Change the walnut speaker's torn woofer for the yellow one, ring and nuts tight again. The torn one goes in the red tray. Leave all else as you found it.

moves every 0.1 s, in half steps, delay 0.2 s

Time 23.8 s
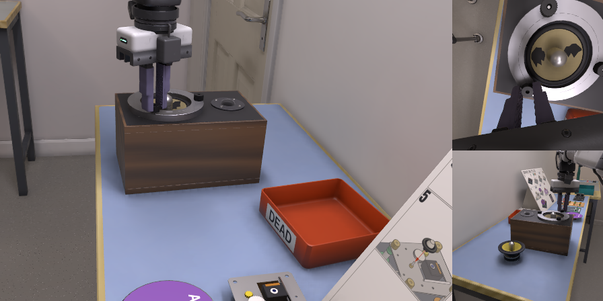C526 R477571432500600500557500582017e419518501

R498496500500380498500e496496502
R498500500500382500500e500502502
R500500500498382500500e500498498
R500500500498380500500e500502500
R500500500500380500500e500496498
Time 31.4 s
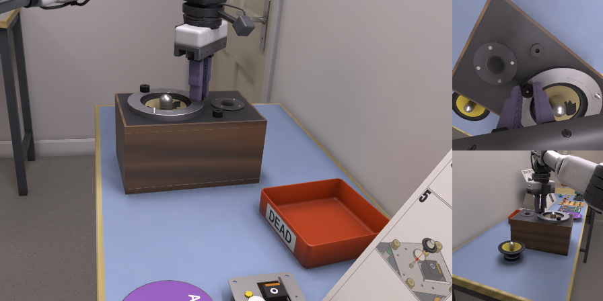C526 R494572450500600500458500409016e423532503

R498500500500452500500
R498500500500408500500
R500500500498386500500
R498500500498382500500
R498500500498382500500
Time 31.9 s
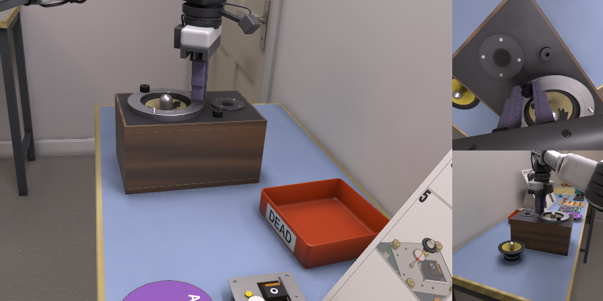C526 R494572450500600500503500400016e422529502

R498500500498382500500
R498500500498382500500
R500500500498382500500
R500500500498384500500
R500500500498384498500e488464493
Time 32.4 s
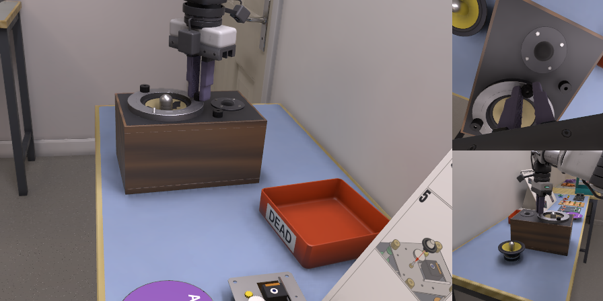C526 R494572450500600500591500458016e421523501

R500500500500384498500e492476495
R500500500500382500500e498496500
R500500500500382500500e498496500
R500500500500384498500e500506502
R500500500500384498500
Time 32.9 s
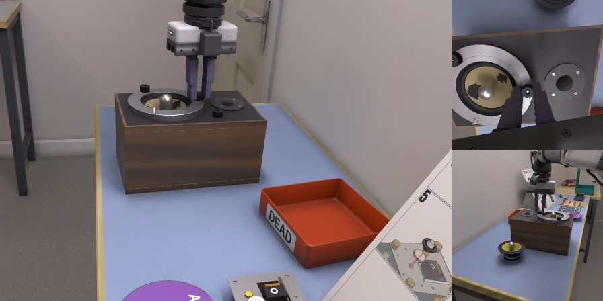C526 R494572450500600500578500562016e420518500

R500500500500382500500e498498500
R500500500500382500500e500502502
R500500500498384498500
R500500500498384498500e498502502
R500500502498382500500e500504502
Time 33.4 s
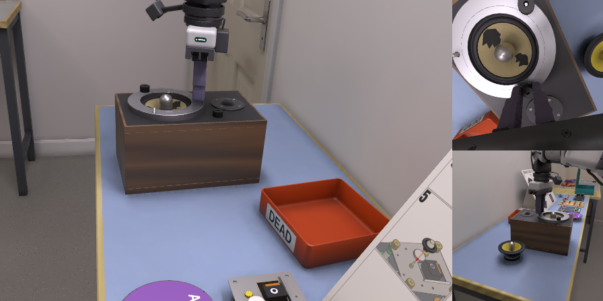C526 R494572450500600500481500598016e419517500

R500500500498382500500e502508502
R500500502500382500500e500502502
R500500502500384500500e498492498
R500500502500384500500e500500500
R500500502500382500500
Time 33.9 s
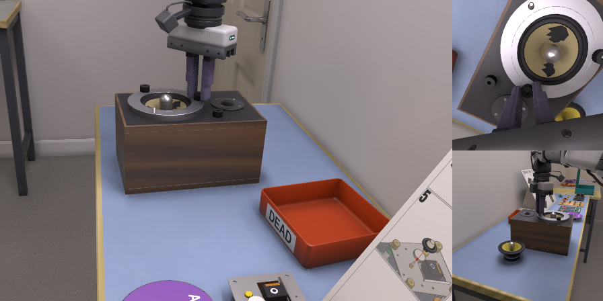C526 R494571450500600500404500527016e419517500

R500500502500390500500e494482496
R500500502500432500500
R500500502500476500500
hold
R500500502500500500500
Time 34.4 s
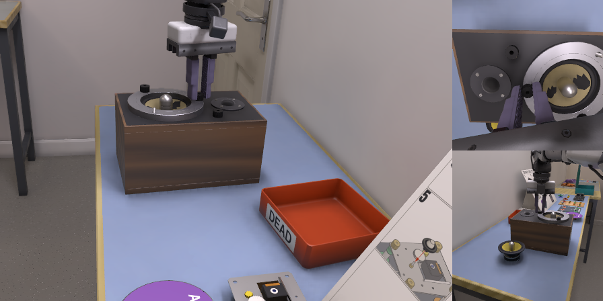C526 R494571450500600500416500445016e419515500

R500500502500500500510
R500500502500500500509
hold
hold
R500500500500508500500
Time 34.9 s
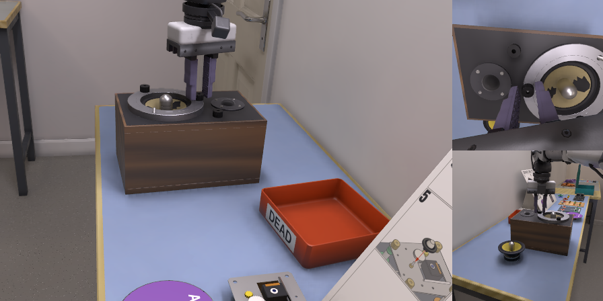C526 R494571450500600500417500445025e419515500

R500500498500546500500
R500500498500586500500
R500500500500604500500
R500500500502606500500e510532507
R500500500502608500500
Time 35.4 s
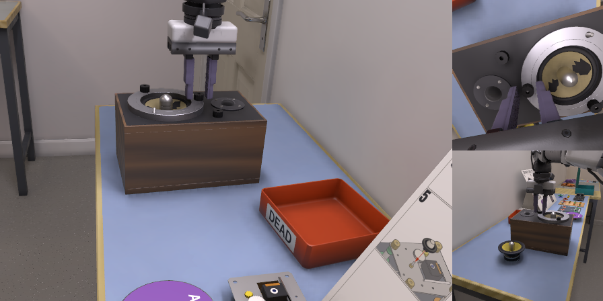C526 R494571450500600499400500495025e419519501

R500500498500608500500
R500500500500606500500
R500500500502606500500
R500500500502608500500e508526503
R500500498500608500500
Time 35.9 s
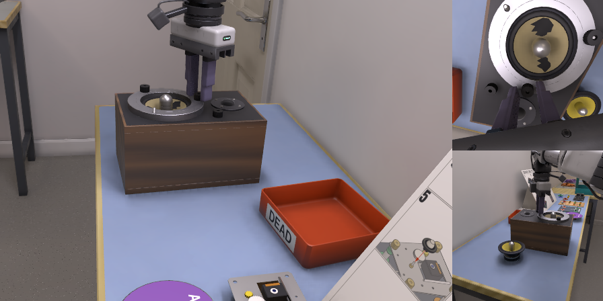C526 R494571450500600500442500582025e421526502

R500500500500608502500
R500500500502608500500e500494498
R500500500502606500500
R498500500500606500500
R500500500500608500500e500506502
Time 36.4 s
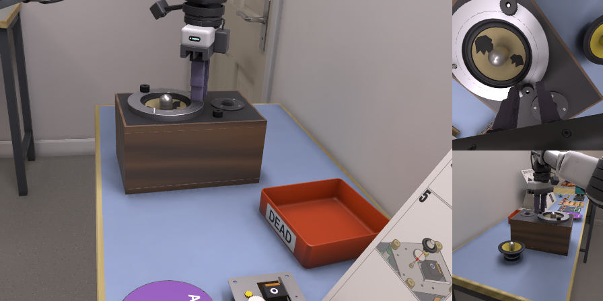C526 R494571450500600500539500592025e422529502

R500500500500608500500e496486500
R500500500502606500500
R500500500502606500500
R500502500500608502500e502502498
R500500500500600502484e496490500
